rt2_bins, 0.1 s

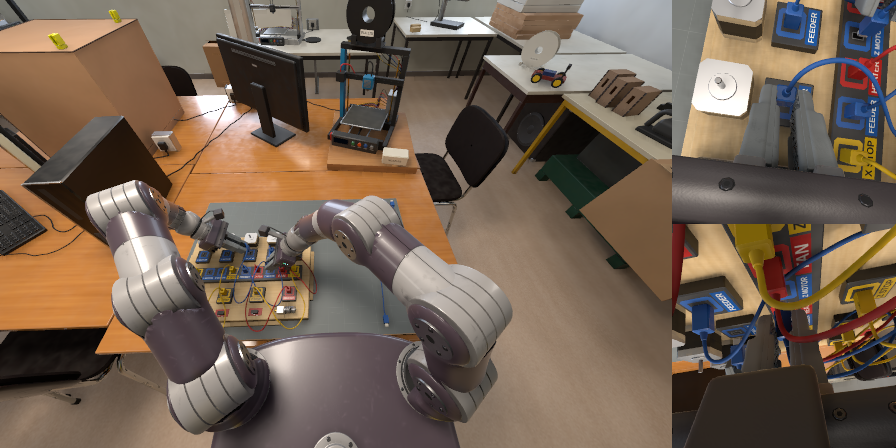R 389 194 89, -1 62 -79, -100 0 1, 14. L 458 300 89, 1 -65 -76, -100 0 -1, 14. Base. Camera 18 0 761, 62 -2 -79, -3 -100 0

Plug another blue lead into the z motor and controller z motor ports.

0 128 127 128 128 128 128 255 128 128 128 128 128 128 255 128 128 128
